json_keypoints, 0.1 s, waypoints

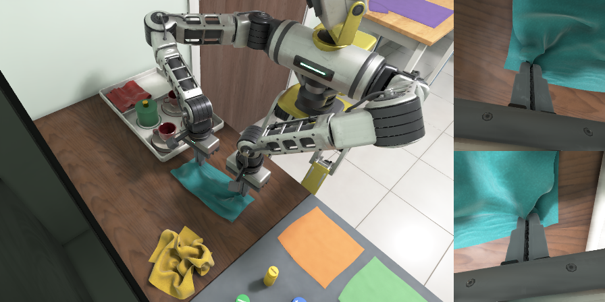R 397 -157 29, -1 0 -100, -3 -100 0, 2. L 397 11 30, 0 -1 -100, -4 -100 1, 2. Base. Camera 813 236 750, -53 -38 -76, -63 78 5
{"right": {"points": [397.7, -157.6, 148.7, 397.4, -145.9, 28.8, 396.6, -168.1, 28.7]}, "left": {"points": [397.2, 11.3, 150.4, 396.4, -0.4, 30.4, 397.2, 21.7, 30.3]}, "base": [0.0, 0.0, 0.000]}

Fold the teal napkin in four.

{"right": {"points": [395.9, -158.5, 141.9, 395.8, -145.5, 22.0, 394.9, -170.8, 21.9]}, "left": {"points": [394.6, 11.7, 143.1, 393.6, 1.5, 23.2, 394.4, 21.5, 23.1]}, "base": [0.3, 0.0, 0.000]}
